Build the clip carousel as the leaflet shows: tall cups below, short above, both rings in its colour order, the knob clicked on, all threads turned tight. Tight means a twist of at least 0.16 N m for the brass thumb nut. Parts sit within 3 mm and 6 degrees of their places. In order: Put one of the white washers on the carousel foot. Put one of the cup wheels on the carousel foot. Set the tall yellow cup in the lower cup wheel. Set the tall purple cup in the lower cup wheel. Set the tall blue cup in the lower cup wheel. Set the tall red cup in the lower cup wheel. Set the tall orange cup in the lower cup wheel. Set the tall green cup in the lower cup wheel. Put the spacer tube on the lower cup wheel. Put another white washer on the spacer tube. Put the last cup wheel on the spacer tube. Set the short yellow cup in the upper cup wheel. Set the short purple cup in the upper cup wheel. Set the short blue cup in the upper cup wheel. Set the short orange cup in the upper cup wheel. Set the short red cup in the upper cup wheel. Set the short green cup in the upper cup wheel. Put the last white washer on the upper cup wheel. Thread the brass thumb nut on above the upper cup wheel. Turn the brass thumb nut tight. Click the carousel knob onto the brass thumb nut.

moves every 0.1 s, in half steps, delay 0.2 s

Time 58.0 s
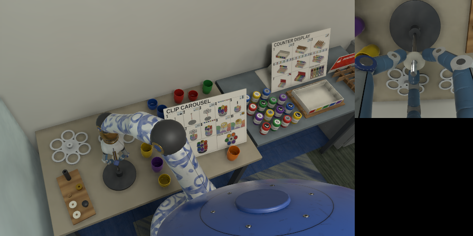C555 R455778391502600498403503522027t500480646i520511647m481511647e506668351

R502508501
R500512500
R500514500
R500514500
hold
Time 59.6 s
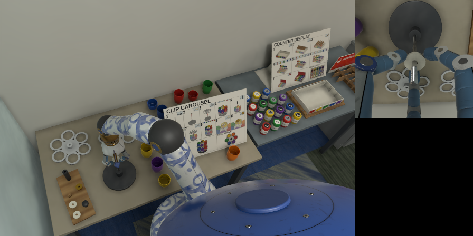C555 R455781391502600498403503522029t500480646i522512647m481512647e504669352

R500504500501500498500i511507500
R500508500504500495500
R498512499509500492500i511507500
R497516497514500489500e471510479
R497520497517500484500
R497520495523500479500
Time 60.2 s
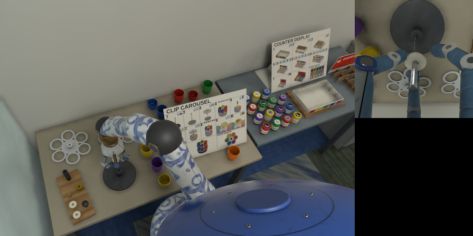C555 R455783391506600501403505522037t500480646i532518647m481511646e502670352

R497520497526500476500
R497520495528500475500
R497520497528500475500
R497518497528500477500
R497520497523500479500
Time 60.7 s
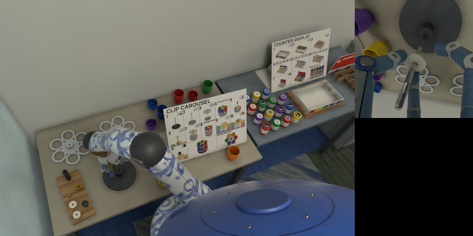C555 R455788391524595520405519525039t500480646i535520647m481511646e491675344

R497524497517500484500
R499534498
R501546498503500497500
R500552500
R500552500
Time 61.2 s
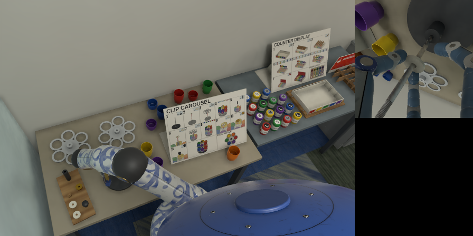C555 R455794390538586535409529529039t500480646i535520647m480511646e480683337

R500548500
R500540500
R500532500
R501526498
R500518500
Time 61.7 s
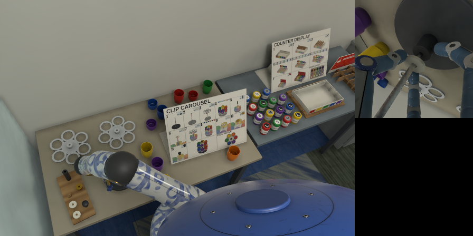C555 R455807391539585535409529529039t500480646i535520647m480511646e474691338

R500514500
hold
hold
hold
Rm502499499
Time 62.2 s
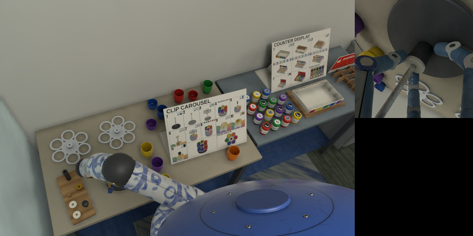C555 R455812391538585535409529529039t500480646i535520647m480511646e472694339

R501498502t500501500m501500500
R501490502t500499500m499500500
R500482500t500498500i501501500m498501500
R495470494t500498500i502501500
R487458488t500497500i503502500m497502500
R480446482t500492500i501501500m495503500
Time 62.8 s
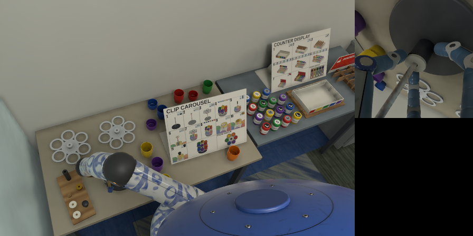C555 R455810391538585535409529529041t500479646i535520647m480511647e473693339

R479438477i499500500
R479434479t500495500i497498500
R480438482i497498500
R479452488500500500500i496498500
R473466494499502504500i496498500
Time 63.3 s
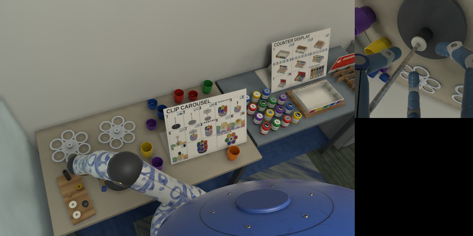C555 R450796386538585536409528529051t500471646i536521647m475515647e478685335

R460472503495504509500i496497500
R450474515492508512500i496497500
R451482538489510516500i496497500
R463492562489510518500i496498500
R482504591488510519500i497498500
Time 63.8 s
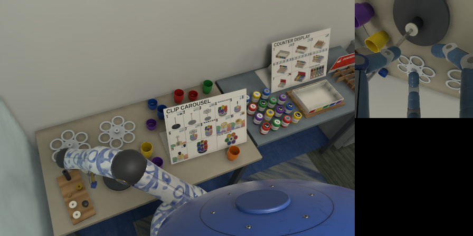C555 R441786385534589532408524531047t500470647i531518647m474515647e480683337

R497516610488510521500i498499500
R509524619488508521500
R521532623489508518500
R528538620489508518500
R531544617489508518500
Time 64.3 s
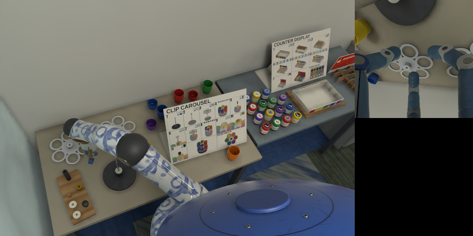C555 R436788408521596519408513537044t500470647i527515647m474515647e481689355

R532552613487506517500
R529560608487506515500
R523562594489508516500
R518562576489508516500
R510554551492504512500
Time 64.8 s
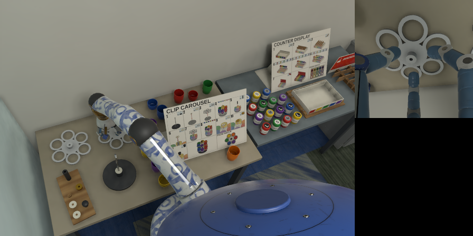C555 R443800438508599506410505543044t500470647i526515647m474515647e488705378

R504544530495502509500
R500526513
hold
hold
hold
